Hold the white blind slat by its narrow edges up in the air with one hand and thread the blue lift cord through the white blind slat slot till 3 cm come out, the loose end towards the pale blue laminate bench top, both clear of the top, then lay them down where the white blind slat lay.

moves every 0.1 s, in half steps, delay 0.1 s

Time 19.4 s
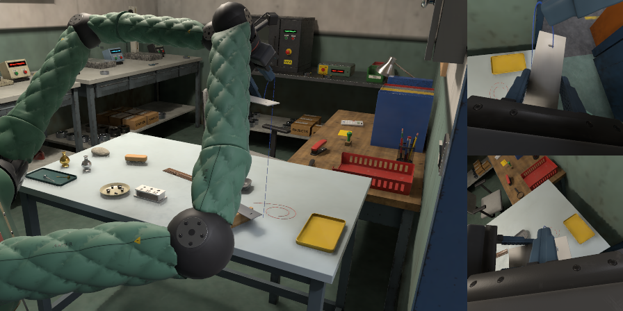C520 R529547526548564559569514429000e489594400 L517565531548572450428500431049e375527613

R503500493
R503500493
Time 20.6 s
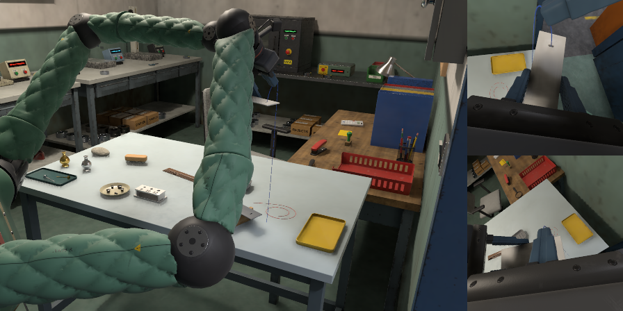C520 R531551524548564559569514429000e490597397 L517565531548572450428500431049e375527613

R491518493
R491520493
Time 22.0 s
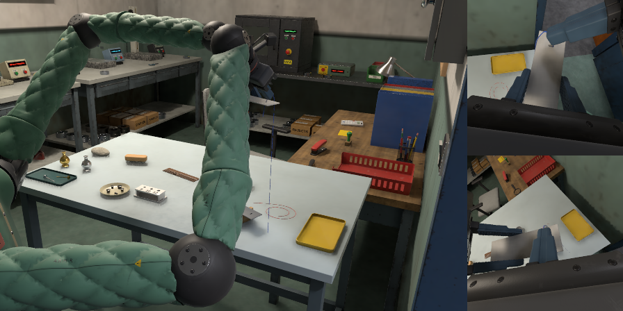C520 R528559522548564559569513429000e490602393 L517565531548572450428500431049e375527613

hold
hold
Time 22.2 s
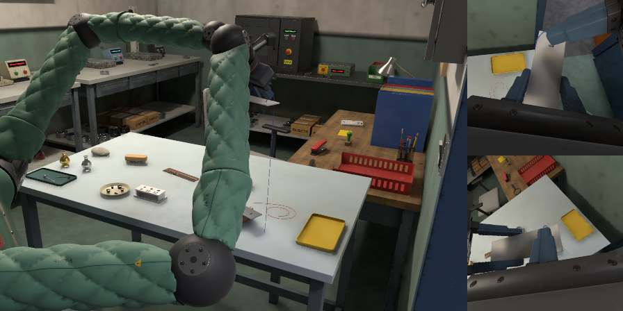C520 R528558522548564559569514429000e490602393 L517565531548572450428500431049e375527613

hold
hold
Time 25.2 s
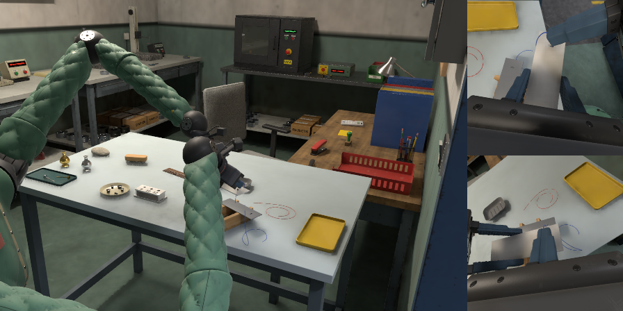C520 R511629528549564559569513429000e488646383 L500634537548572450428500431049e374542626

R480584503 L481584505e537526504
R486568502 L484570502e537524502
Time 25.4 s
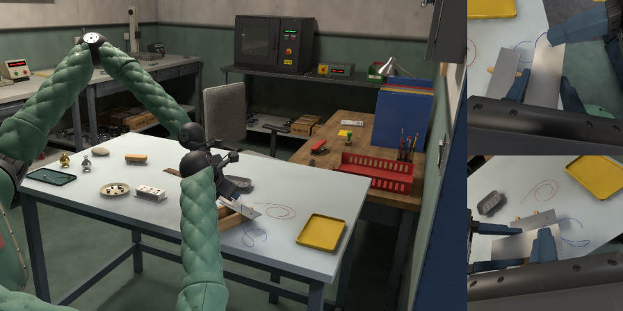C520 R509638529549564559569513429000e487652382 L498644538548572450428500431049e377544626

R488556500 L488556500e537524502
R492544499 L492542499e533522501
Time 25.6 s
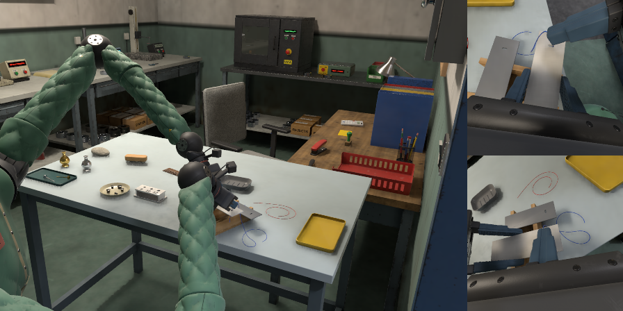C520 R507645530548564560569513429000e485657381 L496651539548572450428500431049e379545626

R496530499 L496532499e531522501
R498524498 L496524499e527520502
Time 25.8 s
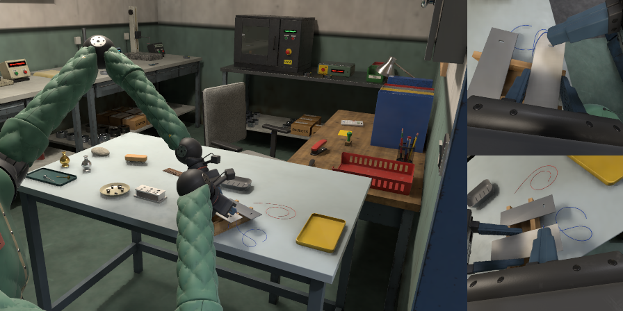C520 R507650530549564560569513429000e484660380 L496656539548572450428500431049e381546626

R498518498 L498516498e523518503
R498512498 L498512498e521518503
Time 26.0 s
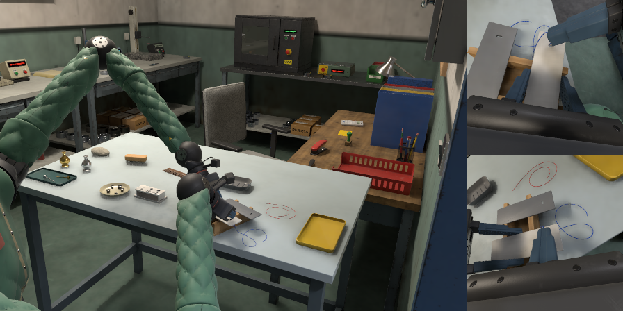C520 R507653530548564559569514429000e484662380 L496659539548572450428500431049e383546626

R497508496 L498508498e519518505
Le515518506
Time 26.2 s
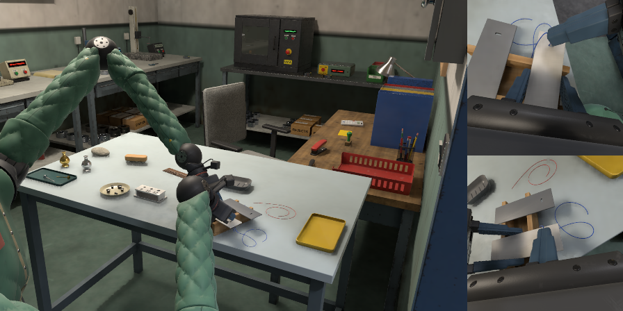C520 R507654530548564559569513429000e483663380 L496660539548572450428500431049e384547625

hold
hold
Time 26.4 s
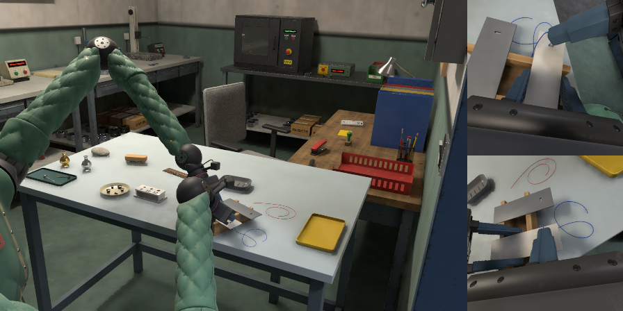C520 R507655529549564559569513429000e483663379 L496660539548572450428500431049e384547625

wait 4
R500498498500500500516 L497498496502500500519
hold
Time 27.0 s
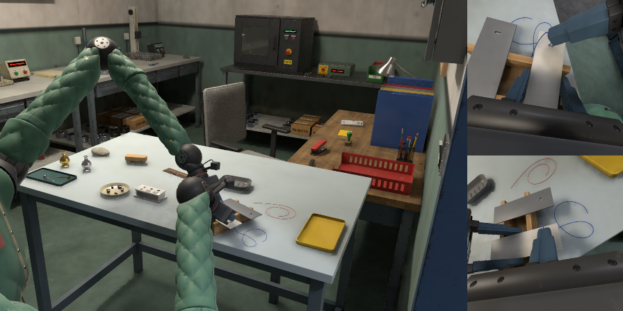C520 R507654529548564559569514429000e483663379 L496660539548572450428500431049e384547625

hold
R498496498
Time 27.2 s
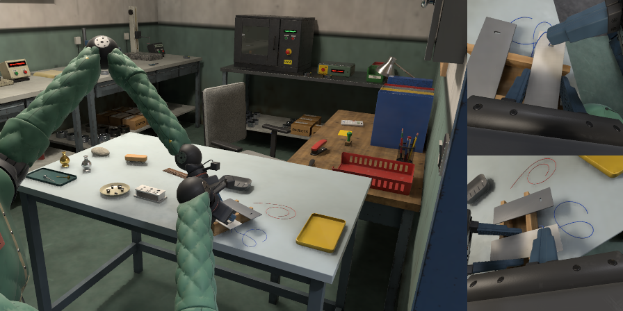C520 R507655529548564559569513429003e483663379 L496661539548573451428500431053e385546624

hold
hold
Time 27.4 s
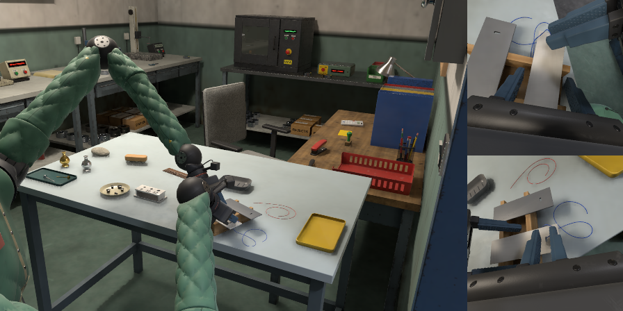C520 R507655529548564559569513429016e483663379 L496661539548573451428500431068e385546624

hold
hold
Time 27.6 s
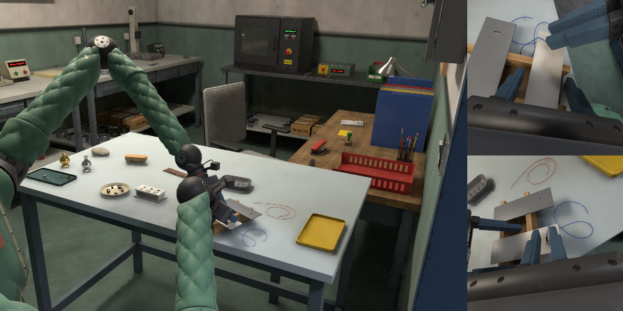C520 R507655530548564559569513429016e483663379 L495661539548573451428500431068e385546625

R485486484500500500524 L496480501
R472476466500500498500 L495464505
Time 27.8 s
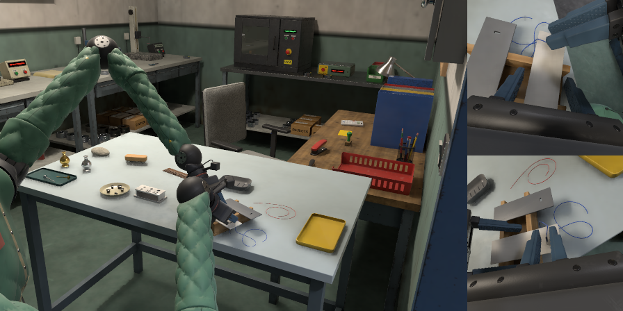C520 R507655530548564559569513429016e483663379 L496661539548573451428500431068e385546624

R455468448502496490500 L487444508
R444470438503492483500 L481434511
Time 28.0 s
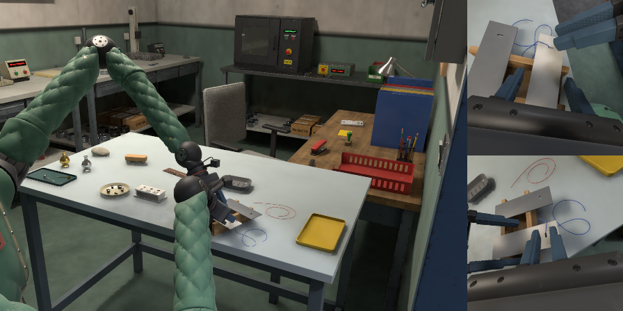C520 R504652526549564559569513429026e483662377 L495657540548573451428500431068e382545626

R438478429505490479500 L478428518
R438486429505488477500 L477432522e449524534
